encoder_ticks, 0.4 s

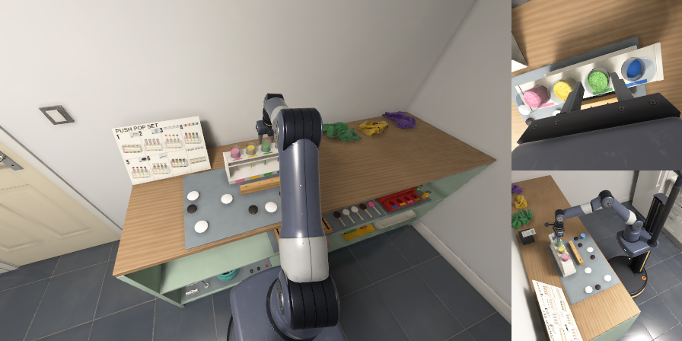R joints 13 52 48 4 65 -15, 701 -127 218, 26 1 -96, 1 -100 0, 53. Torso joints 576. Base. Head -17 46. Camera 20 130 744, 67 -20 -72, -28 -96 0
2191,2638,2590,2094,2793,1883,53,576,0,0,2048,1860,2568

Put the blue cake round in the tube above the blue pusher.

2193,2629,2601,2095,2791,1880,59,576,0,0,2048,1860,2567
